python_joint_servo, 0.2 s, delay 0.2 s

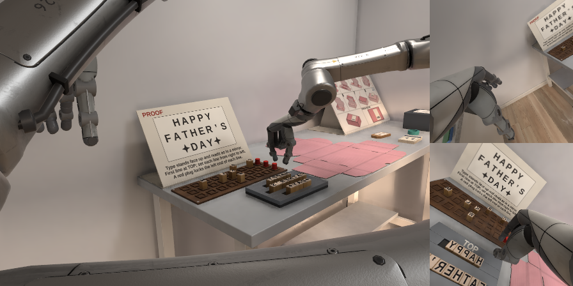R joints 91 68 -90 90 -107 55 -124, 713 -273 65, 2 0 -100, 100 -10 2, 10, tips 15 32 134, 16 69 135, 7 47 80, -11 44 71. L joints 61 71 -17 122 76 -106 54, 584 335 280, 0 0 -100, -100 0 0, 104, tips 9 10 133, 25 -112 135, 6 -113 135, -11 -113 131. Torso joints 555. Base. Camera 142 495 364, 72 -65 -25, -68 -73 -5
right.servo_j([1.589, 1.189, -1.566, 1.569, -1.876, 0.956, -2.162])
right.gripper.move(0.010)
right.move_thumb(0.015, 0.032, 0.134)
right.move_index(0.016, 0.069, 0.135)
right.move_middle(0.007, 0.047, 0.080)
right.move_ring(-0.011, 0.044, 0.071)
left.servo_j([1.062, 1.236, -0.291, 2.131, 1.326, -1.848, 0.935])
left.gripper.move(0.104)
left.move_thumb(0.009, 0.010, 0.133)
left.move_index(0.025, -0.112, 0.135)
left.move_middle(0.006, -0.113, 0.135)
left.move_ring(-0.011, -0.113, 0.131)
torso.move(0.555)
base.move(0.000, 0.000, 0.000)

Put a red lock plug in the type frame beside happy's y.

right.servo_j([1.515, 1.164, -1.547, 1.361, -1.777, 0.840, -2.406])
right.move_index(0.016, 0.070, 0.135)
right.move_middle(0.006, 0.047, 0.080)
left.servo_j([1.061, 1.236, -0.290, 2.131, 1.327, -1.848, 0.935])
